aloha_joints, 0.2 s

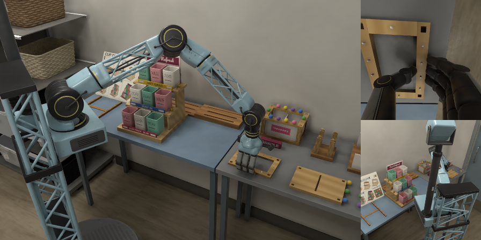R joints 7 67 -37 81 49 48 95, 737 -379 23, 0 0 -100, -90 -43 0, 21, tips 0 -22 175, 30 22 178, 0 22 177, -30 22 177. Torso joints 599. Base. Camera -137 -1249 1020, 43 74 -52, 85 -52 -3
[0.115, 1.166, -0.654, 1.422, 0.847, 0.842, 1.651, 0.14, 0.000, -0.022, 0.175, 0.030, 0.022, 0.178, 0.000, 0.022, 0.177, -0.030, 0.022, 0.177, 0.599, 0.000, 0.000, 0.000]

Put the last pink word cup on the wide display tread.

[0.111, 1.162, -0.650, 1.428, 0.835, 0.837, 1.622, 0.04, 0.000, -0.012, 0.171, 0.030, 0.015, 0.175, 0.000, 0.016, 0.176, -0.030, 0.018, 0.176, 0.599, 0.000, 0.000, 0.000]
